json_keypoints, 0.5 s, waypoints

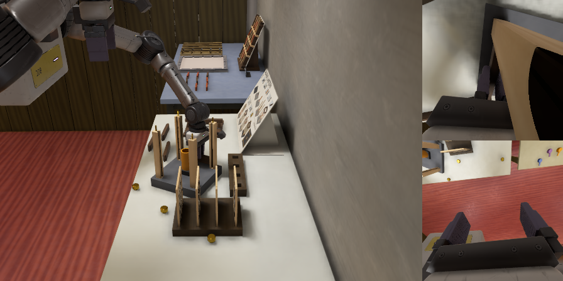R 319 -227 643, 0 0 -100, 9 -100 0, 94. L 483 315 82, -1 -8 -100, -44 -90 8, 14. Base. Camera 577 -1088 854, -3 89 -45, 100 2 -2
{"right": {"points": [319.6, -226.9, 762.6, 314.1, -170.4, 642.5, 324.7, -283.9, 642.7]}, "left": {"points": [484.0, 324.5, 201.9, 475.1, 299.8, 83.6, 490.0, 330.1, 81.0]}, "base": [0.0, 0.0, 0.000]}

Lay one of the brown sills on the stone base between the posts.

{"right": {"points": [319.7, -226.8, 762.5, 314.1, -170.3, 642.4, 324.7, -283.8, 642.6]}, "left": {"points": [484.6, 324.1, 190.3, 475.7, 301.0, 71.9, 489.4, 328.9, 69.5]}, "base": [0.0, -0.2, 0.000]}
